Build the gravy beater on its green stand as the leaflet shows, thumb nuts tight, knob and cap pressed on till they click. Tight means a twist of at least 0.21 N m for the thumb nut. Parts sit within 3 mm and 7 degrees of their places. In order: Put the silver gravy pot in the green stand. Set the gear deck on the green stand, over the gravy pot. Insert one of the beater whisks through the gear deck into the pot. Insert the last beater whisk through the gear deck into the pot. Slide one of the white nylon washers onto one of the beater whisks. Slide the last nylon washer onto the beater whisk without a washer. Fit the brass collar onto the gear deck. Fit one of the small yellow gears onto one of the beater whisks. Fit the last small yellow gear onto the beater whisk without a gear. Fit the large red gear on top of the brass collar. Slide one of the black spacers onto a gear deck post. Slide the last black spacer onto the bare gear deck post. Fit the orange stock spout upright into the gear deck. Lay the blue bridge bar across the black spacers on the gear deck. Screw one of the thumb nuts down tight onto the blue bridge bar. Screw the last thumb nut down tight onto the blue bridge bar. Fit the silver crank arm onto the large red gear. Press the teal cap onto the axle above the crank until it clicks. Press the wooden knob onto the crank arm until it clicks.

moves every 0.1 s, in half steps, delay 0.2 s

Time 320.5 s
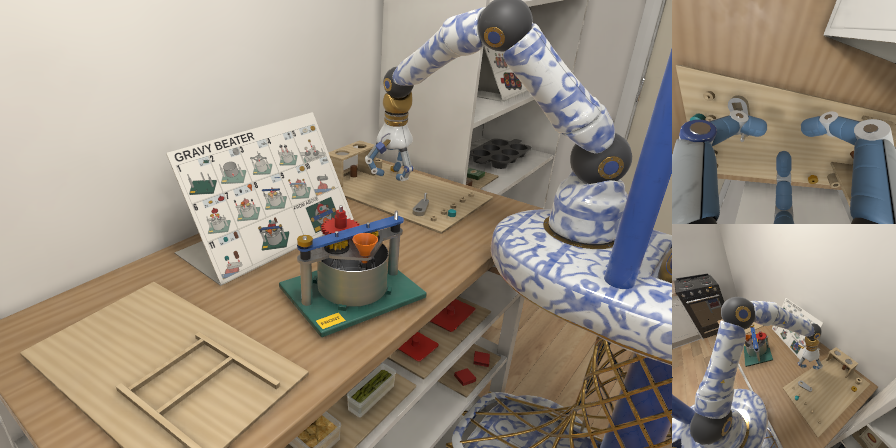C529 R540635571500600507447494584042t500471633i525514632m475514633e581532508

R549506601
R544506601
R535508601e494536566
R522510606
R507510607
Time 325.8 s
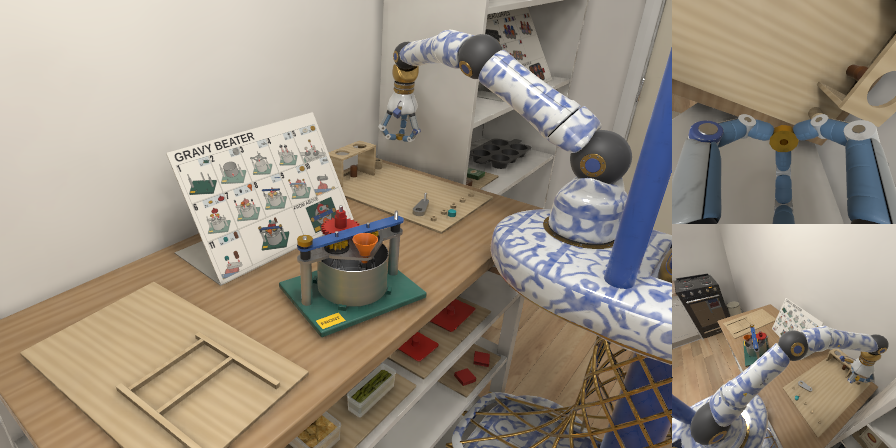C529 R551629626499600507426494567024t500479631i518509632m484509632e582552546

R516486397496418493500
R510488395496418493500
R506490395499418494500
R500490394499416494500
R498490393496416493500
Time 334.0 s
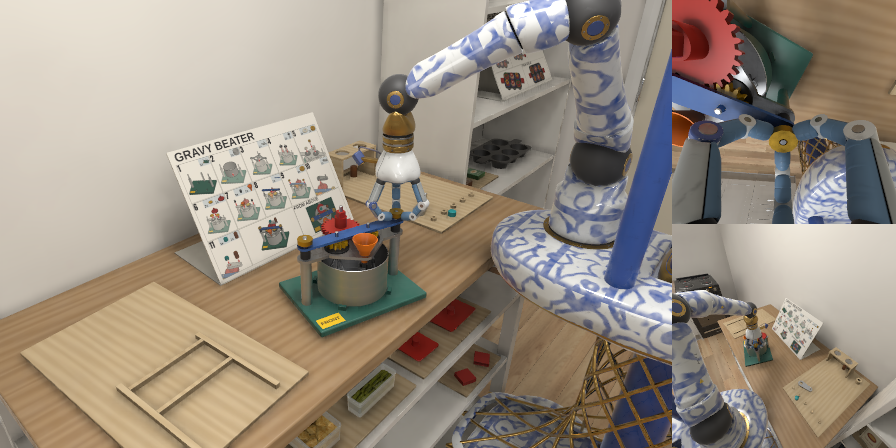C529 R533623486505600499590496544023t500479632i517509631m484508632e601524470

Rt500504498i493497497m505498498
hold
Rt500503498i495498497m504498498
R500500500501496506500t500501499i498499499m502499499
R498500501501484511500t500499500i500500499m500500499
R499500503502444508500i501500500m499500500
R498500501502406504500t500498500i501500500m499501500
R498500501500390500500t500498500i502501500m499502500
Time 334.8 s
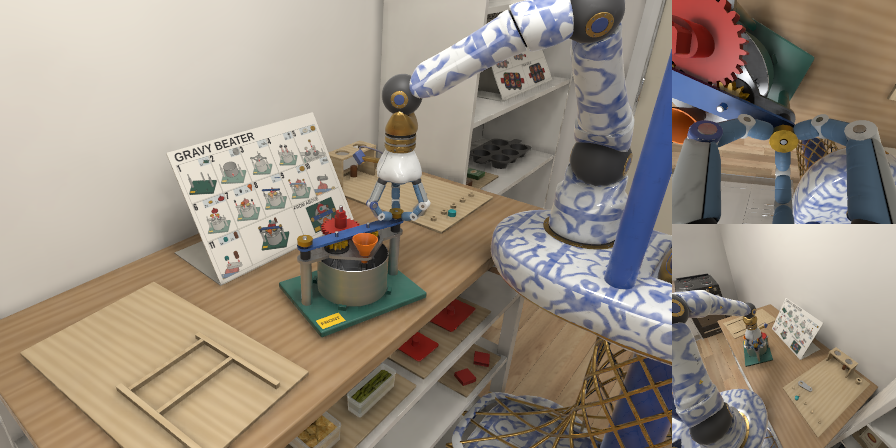C529 R533623486501600499587499549025t500478632i518510632m482508632e603523471

R500500500500388500500
R500498500500388500500
R500498500500388500500
R500500500500388500500e498496517
R500500500500386500500m499500500
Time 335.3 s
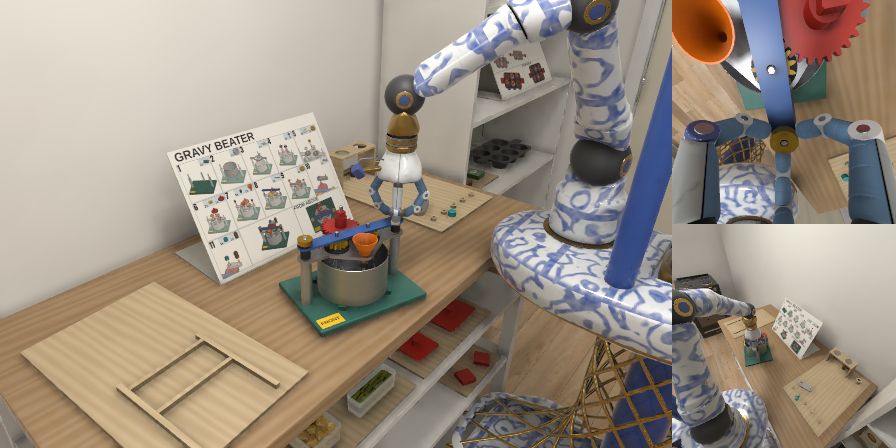C529 R533623486500600500504500600030t500476632i520511632m481510632e604520479

R500500500500386500500m498501500
R499498503500388500500m498502500
R500498500500388500500
R500500500500386500500
R500500500502388499500t500500501i501501501
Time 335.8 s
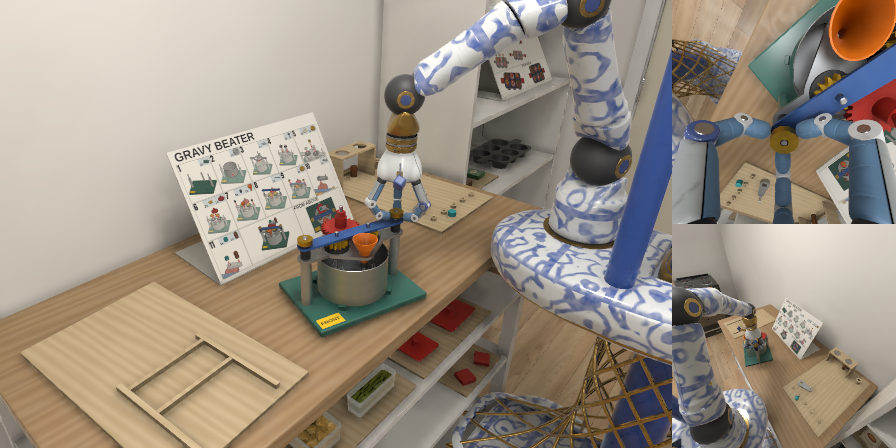C529 R533623486500600500413500550031t500476632i520511632m479511632e603519485

R500500500502388499500e498500508
R500500500500386500500
R500500500500384500500
R501500502500388500500
R500498500500388500500
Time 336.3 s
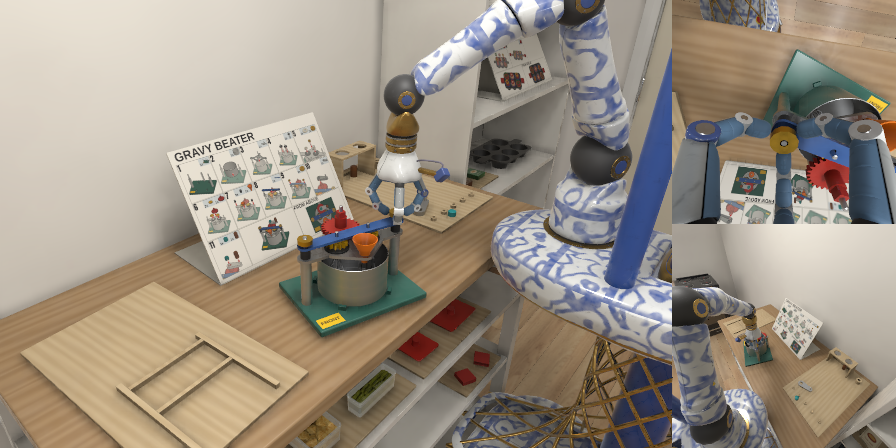C529 R533624486500600500416500445033t500476633i521512632m478512632e603519489

R500498500502386499500
R500500500503386501500
R500500500500386500500e499500507
R500498500500388500500
R500500500500388500500
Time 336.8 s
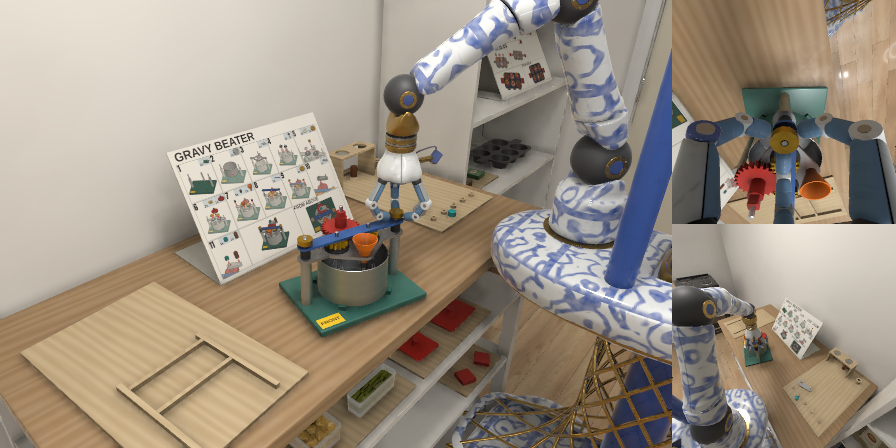C529 R533624486500600501510501400033t500476633i521512633m478512632e602518493

R501500502500388500500
R500500500500386500500
R500500500501396502500
R501500502501436502500
R502498499500478500500
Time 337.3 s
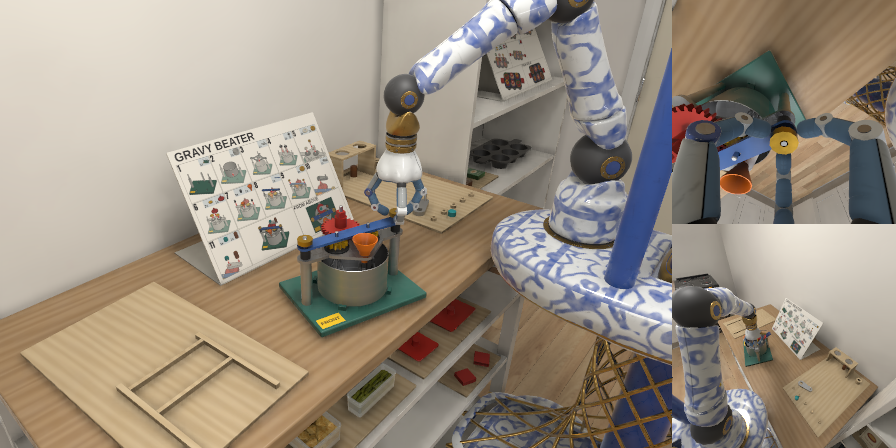C529 R533623486500600500593500464033t500476633i521512633m478512632e602519497

hold
R500500500
hold
hold
R500500500500504500500t500505500i496498500m504498500
R500500500500516500500
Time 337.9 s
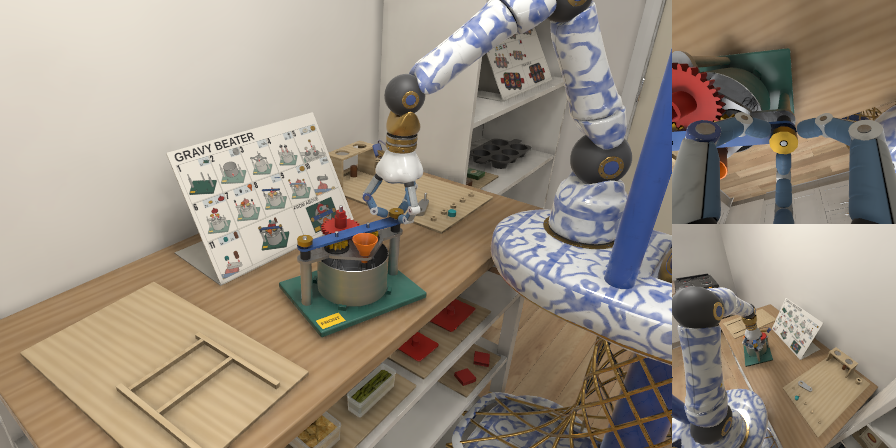C529 R533623486500600500600500491033t500476633i521512633m478512632e602518498

R500500500500556500500t500505500i496498500m504498500
R500498500500594500500t500500499i499499499m501499499
R501498502500610500500t500501498i496498497m504498497e503498480
R501500502498614501500t500504496i493496495m507496495
R502500499498614501500t500507496i490495494m509494494
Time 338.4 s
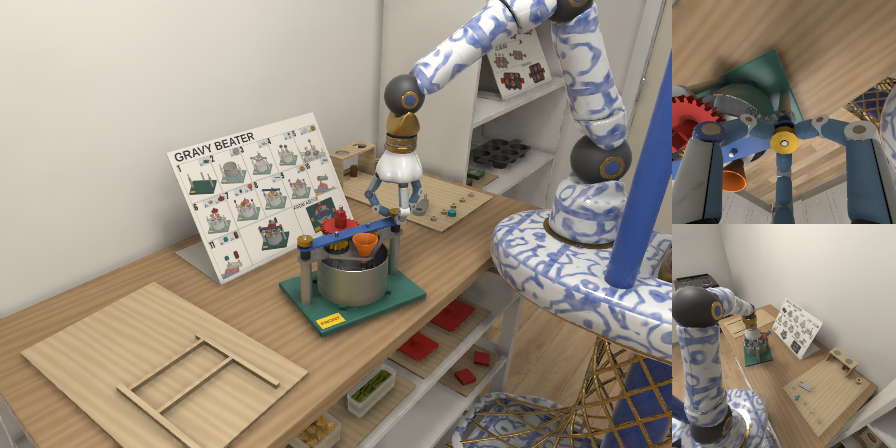C529 R533623486500600500588500452026t500479633i518510633m481511633e602518496

R500498500499612498500
R500498500499614498500i491497495
R500498500500614500500
R500498500500612500500
R498498501498612501500m508493495
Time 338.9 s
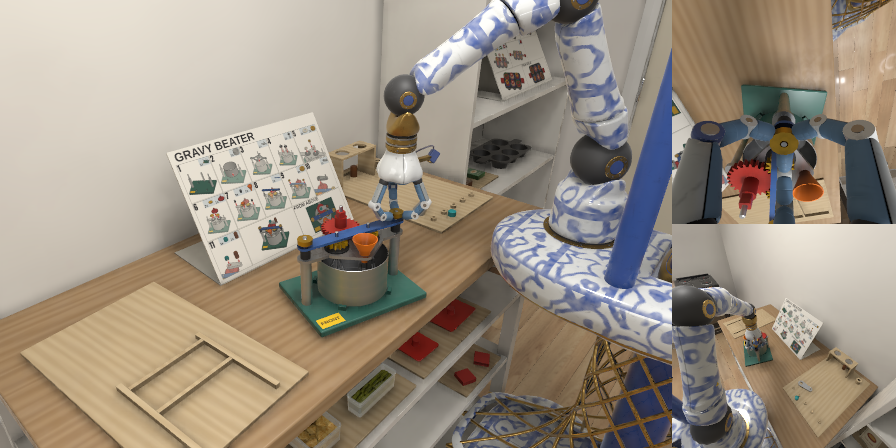C529 R533624486500600500497500400023t500481631i517508631m483511631e602518492

R498498501498614501500e503502480
R498498501500614500500
R498498501499614498500
R499498503498616501500
R499498503498614501500
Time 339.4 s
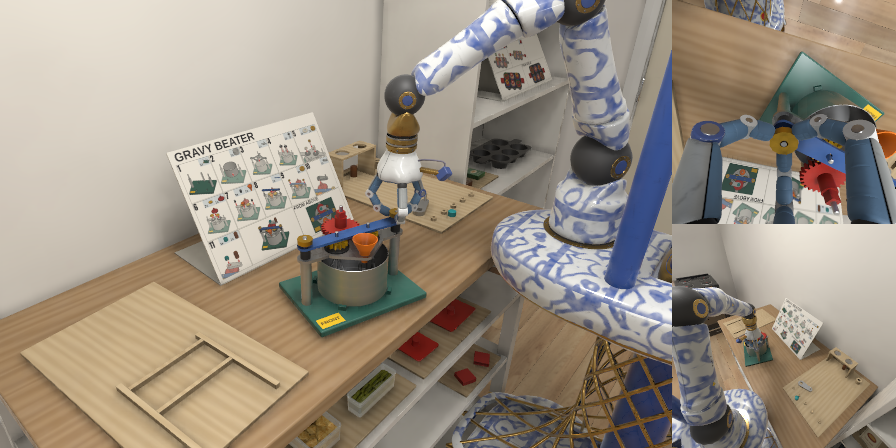C529 R533624486500600500410500456023t500480631i517508631m483510632e603519488

R501498502500614500500
R501498502500612500500i490498495
R501498502500614500500e501502477
R501498502498614501500
R501498502498614501500
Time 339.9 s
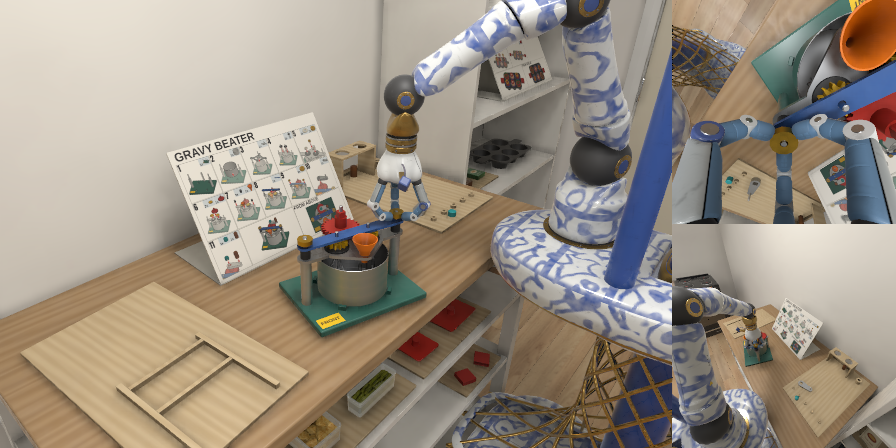C529 R533624486500600500420500560023t500480631i517508631m483510632e603519484

R501498502500612500500
R501500502500612500500
R503498501500612500500e503508471
R503498501500614500500
R503500501500614500500i491498495m508493494
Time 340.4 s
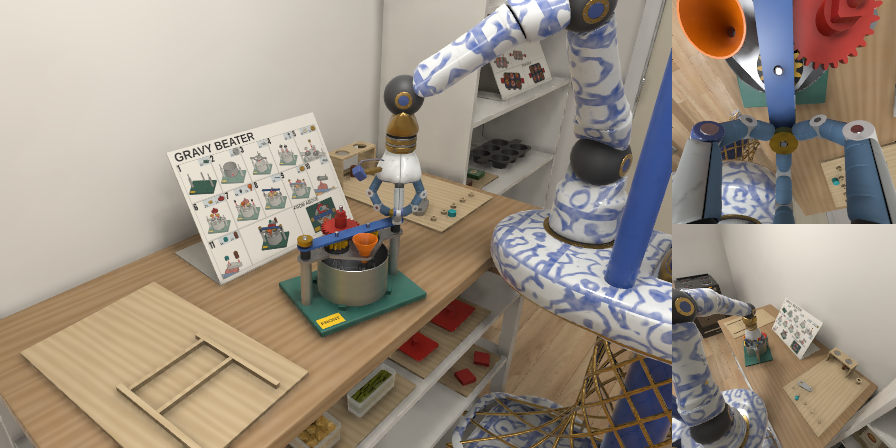C529 R533624486500600500516500599023t500480632i517509632m482510632e603520478

R503498501498606501500
R502498499500564500500
R502498499500522500500
hold
hold
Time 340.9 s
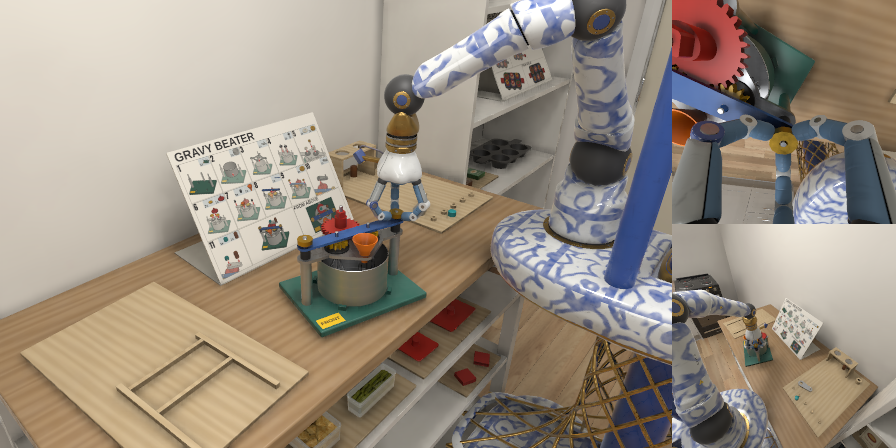C529 R533624486500600500589500545023t500480632i517509632m482509632e604522471

hold
R502498499500494500500t500503498i495499497m504496497
R502498499500482500500t500499500i499500500m501500500
R502498499500444500500i501500500m499500500
R502500499502406499500t500499500i501501500m499501500
